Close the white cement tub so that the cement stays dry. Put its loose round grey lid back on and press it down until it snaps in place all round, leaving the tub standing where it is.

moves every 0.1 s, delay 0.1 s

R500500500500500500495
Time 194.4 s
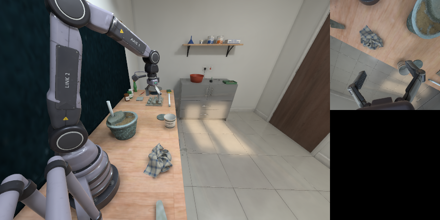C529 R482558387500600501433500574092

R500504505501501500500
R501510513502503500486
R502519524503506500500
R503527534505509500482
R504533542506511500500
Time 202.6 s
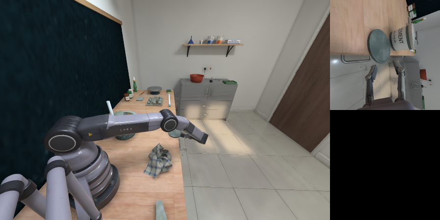C529 R534639411461546580483411543042

R500506499506497501500
hold
hold
hold
R498502505
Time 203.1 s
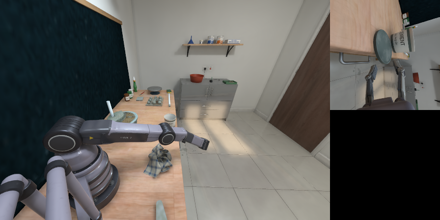C529 R534642410457537582483407533042

R495504510
R494506513
R493506514
R494506513
R495504510500500500486
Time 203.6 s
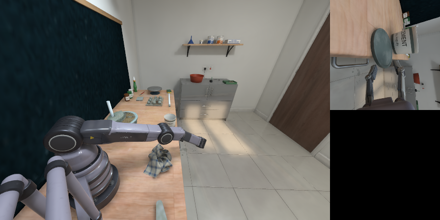C529 R531645415457537582483407533042

hold
R501501499500500500475
R502500497
R502498496500500500472
R502492498
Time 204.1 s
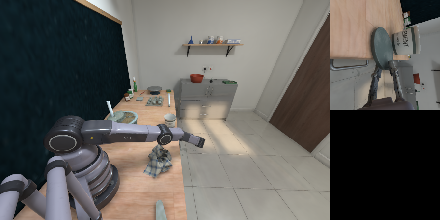C529 R531645417457537582483407533017

R501488498
R500486499
R500487499
R500491499
R500495499
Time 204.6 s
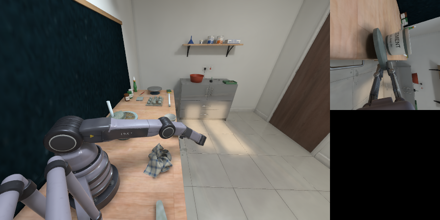C529 R531639416457536583483407532009

hold
R500499500
hold
hold
R501492499
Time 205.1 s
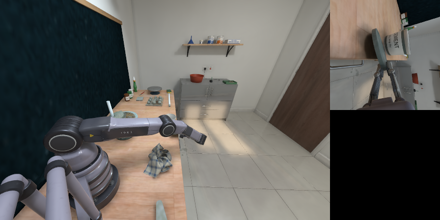C529 R531638416457537582483407533008

R501481498500501500500
R501469497501501500500
R501461497502501500500
R500455500504501499500
R497456505506503499500
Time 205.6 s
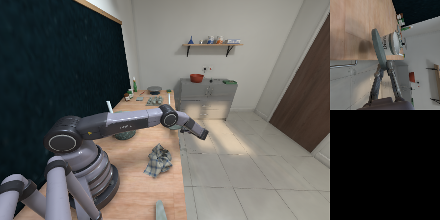C529 R531626415458536583483407532008

R492468516510505499500
R487483527513506499500
R483495535513506499500
R483501537510505499500
R484505536507504499500
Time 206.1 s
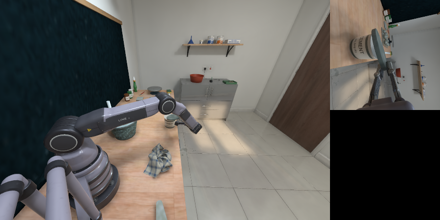C529 R525612427467519592483403514008

R485506533505503499500
R489505526
R493504518501501500500
R496502509
hold
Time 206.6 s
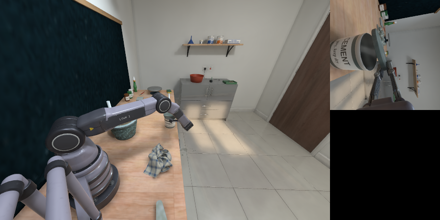C529 R519615441471514595482402509008

hold
R500500500
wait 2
R499504500
R499508501501500501500
R499509501
R499509500501500501500
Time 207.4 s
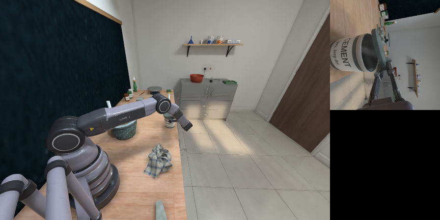C529 R519616442471513595483402508008

R500506500
R502504499
R503503499
R503502498
R503501498
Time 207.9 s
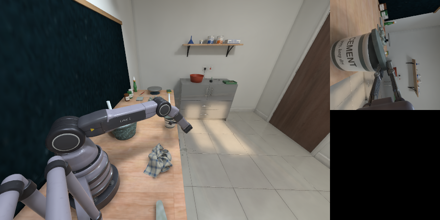C529 R519619442471512595484402508008

R503501499500500500510
hold
R501499500
R500498500
R499498500
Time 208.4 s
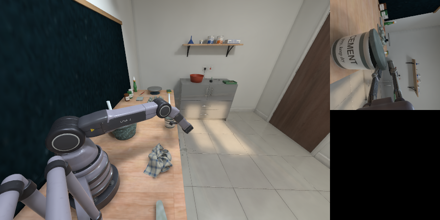C529 R521619441471512595484402507017

hold
R500499500
hold
hold
R505499497
R510498495
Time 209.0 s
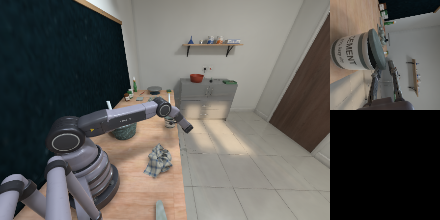C529 R521619441471512595484402508018

R513497494
R513497494499500500500
R512495494496500498500
R510492495491500496500
R503488499483500493500
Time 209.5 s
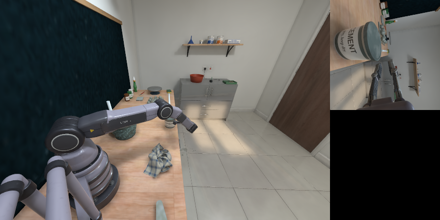C529 R527617438471517594482402512018

R496487503477499490495
R489490506473498489500
R485496508471498488492
R483499509470498488500
R482500510470498488500
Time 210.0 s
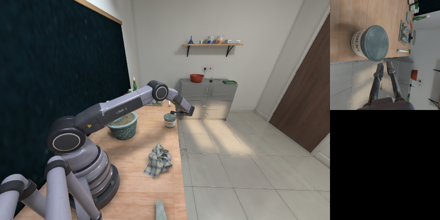C529 R523612440477561575465422552009

R482500510470497488500
R483500510471497489491
R484502510471497489500
R485504509472497489500
R489506507476498491500
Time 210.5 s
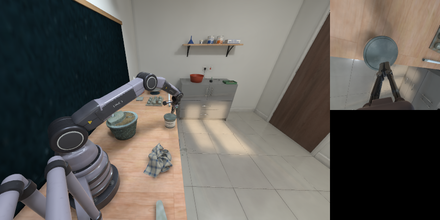C529 R513613446490594532450468580000

R493508504480499493500
R496509502484499495500
R498510502487499496500
R499507501
R500503500498500499500
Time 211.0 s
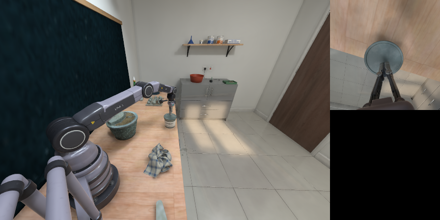C529 R510617448499600502446498584000

hold
hold
hold
R499504500
R499508500
R499509499
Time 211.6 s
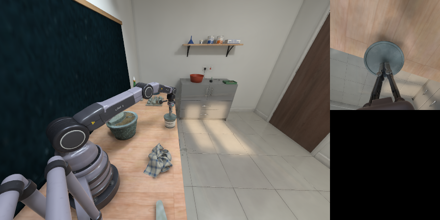C529 R510618448500600500446500584000

R500509499
R500510499
R499512499
R499514498
R499514498
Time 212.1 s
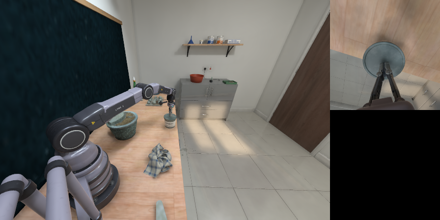C529 R510620448500600501446500584000

R499515498
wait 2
R499506498
R499495499499500500518
R500478499
R501462500500500500540
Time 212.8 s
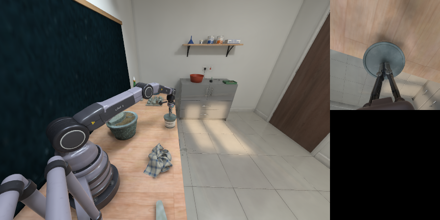C529 R510620448500600500446500584002

R500456500500500500540
R500458500500500500540
R500467500500500500540
R500477500
R500488500
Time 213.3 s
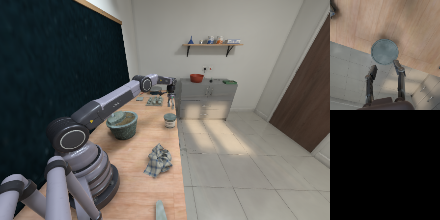C529 R510599448500600500446500584047

hold
R500500500
hold
hold
hold
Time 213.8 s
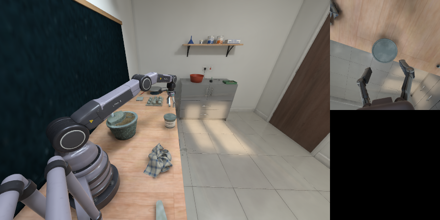C529 R510596448500600500446500584069

hold
hold
hold
hold
hold
